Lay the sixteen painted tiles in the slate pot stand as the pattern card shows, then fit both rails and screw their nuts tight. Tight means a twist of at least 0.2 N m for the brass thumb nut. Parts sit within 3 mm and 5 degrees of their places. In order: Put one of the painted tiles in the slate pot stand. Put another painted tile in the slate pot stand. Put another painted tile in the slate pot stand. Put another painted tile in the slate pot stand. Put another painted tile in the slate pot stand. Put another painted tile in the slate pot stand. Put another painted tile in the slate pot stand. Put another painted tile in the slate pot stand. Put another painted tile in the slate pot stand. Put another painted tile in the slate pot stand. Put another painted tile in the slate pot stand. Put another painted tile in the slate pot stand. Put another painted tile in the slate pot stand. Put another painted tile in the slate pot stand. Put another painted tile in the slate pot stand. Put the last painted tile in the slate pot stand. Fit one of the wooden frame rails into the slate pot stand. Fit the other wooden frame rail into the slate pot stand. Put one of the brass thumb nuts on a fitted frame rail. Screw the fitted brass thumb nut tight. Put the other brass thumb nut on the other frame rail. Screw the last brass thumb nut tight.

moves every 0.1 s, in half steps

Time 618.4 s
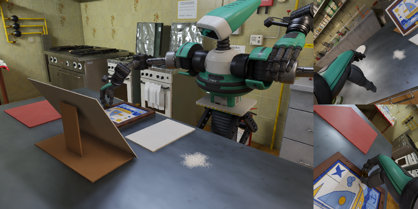C520 R435608541498600502421497561017t515530624i524561625m506563626r490543556l478542551e476563609 L594544425490599489569515571096t515512623i521394624m504394625r487393622l472396602e682551464

Rt502518494
hold
Rt502516495i499494498m500493497
R501498502501498498500t501507498i500498499m500497499
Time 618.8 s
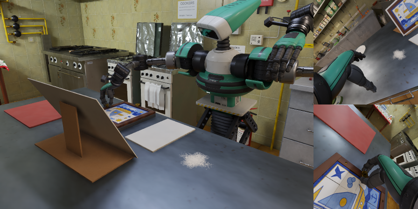C520 R435608541498600502422497562018t515529624i524561625m507563625r490543556l478542551e476563608 L594544426490599489569515571096t515512623i521394624m504394625r487393622l472396602e682551464

R501498502501494498500t500499500i500501500m500501500
R501498502500486500500i500501500m500501500
R501498502500476500500t499499500i500502500m500502500
R500498500500456500500t499499500i500502500m500502500
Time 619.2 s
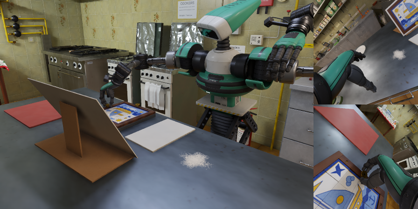C520 R435608542498600502416497555022t515527624i524563625m507565626r490543556l478542551e477563610 L594544426490599489569515571096t515512623i521394624m504394625r487393622l472396602e682551464

R500498500500434500500t499496500i500505500m500505500
R501500502500412500500t500494500i500507500m500506500r500499502l500499501
R503500503498398499500t500494500r500498506l500498505
R503500503498392499500t500498500r500498504l500499504
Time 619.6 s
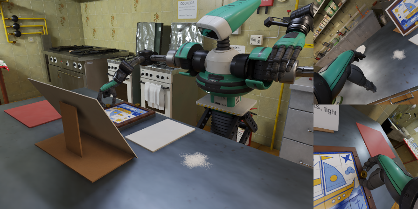C520 R435608542498600501401498487035t515521624i524570625m507571626r490542559l478540554e484559625 L594544426489599489569515571096t515512623i521394624m504394625r487393622l472396602e682551464

R502498501498392499500r500498506l501499506
R502498501498398499500t500502500i500501500r500499505
R499498502498406499500t500501500l501499504
R498498501496412499500l500500502
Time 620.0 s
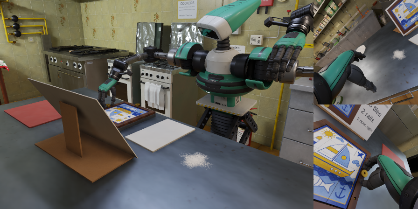C520 R435609542499600501435500424034t515522624i524571625m507571626r490540565l479539559e491555635 L594544426489599489569515571096t515512623i521394624m504394625r487393622l472396602e682551464

R498498501496414499500r500500501l500500501
R498498501498412501500r500500501
R498500499498408499500
R498500499498404499500
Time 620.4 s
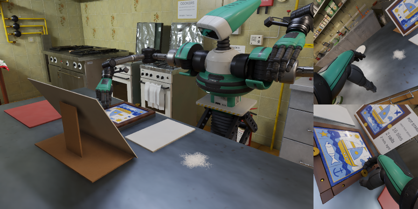C520 R435609543500600500496500400034t515522624i524571625m507571626r490540566l478539559e488556632 L594544426489599489569515571096t515512623i521394624m504394625r487393622l472396602e682551464

R499498498498398499500e451522432
R499498498499394498500
R499498498499392498500
R499500498501392498500e457512390
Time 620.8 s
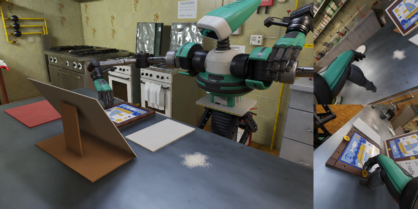C520 R435608542502600498568497427034t515522624i524571625m507571626r490540566l478539559e478561615 L594544426490599489569515571096t515512623i521394624m504394625r487393622l472396602e682551464

R501498498502402501500
R501496498502416501500
R500498500502448499500
R500500500502480499500
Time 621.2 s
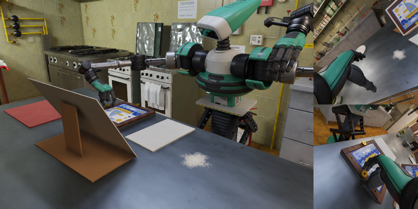C520 R435608542504600500595496469034t515522624i524571625m507571626r490540566l478539559e473562597 L594544426490599489569515571096t515512623i521394624m504394625r487393622l472396602e682551464

hold
hold
hold
hold
R501498498500504500500t500505500i500496500m500494500
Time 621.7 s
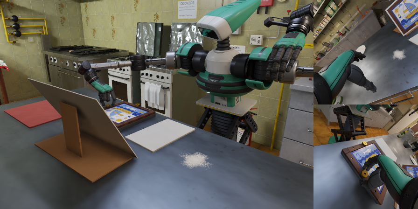C520 R435608542504600500595497469034t515522624i524571625m507571626r490540566l478539559e473562596 L594544426490599489569515571096t515512623i521394624m504394625r487393622l472396602e682551464

R502498501500508500500i500490500
R501500502500516500500t500505500m500494500
R501500502500526500500t500505500i500496500m500494500
R501500502500548500500t500504500i499501500m500499500
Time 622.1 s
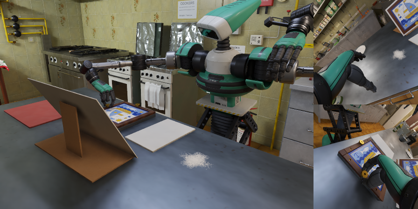C520 R435608542503600500589497454021t515528625i524564625m507565626r490540566l478539559e474562600 L594544426489599489569515571096t515512623i521394624m504394625r487393622l472396602e682551464

R499500502500570500500t500504500
R501500502500590500500t501511497i499493499m499492497r500500499l500500499e533486597
R503500503500604500500t503522492i498486496m499485494r500500497l501500497
R504498501499608502500t504529488i498482494m499482492
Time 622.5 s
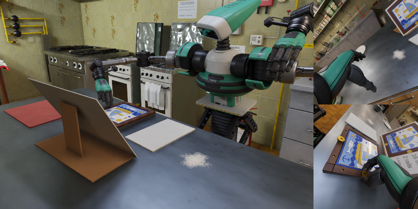C520 R435608542502600500540499408017t514531624i524563626m506564626r490540564l479539558e480560618 L594544426490599489569515571096t515512623i521394624m504394625r487393622l472396602e682551464

R504498501498608501500t504525490i498486495m499485493r500500497
R502498501498600501500t504522491i498487495m499486494r500500497l501500498
R502498499498594499500t503520493i497489496m500488495l501500498
R502498499498590499500t503518493m500489495r500500497l500500498
